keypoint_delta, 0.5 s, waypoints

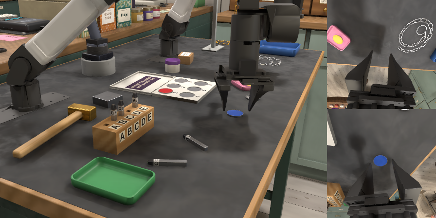R 161 283 718, 1 100 -9, 100 -1 -3, 52. L 303 193 1068, -3 100 0, 57 2 82, 44. Camera 1154, 0 38 93, 100 -1 0

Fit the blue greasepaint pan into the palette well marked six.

R498508500 L500499500500501501500501501
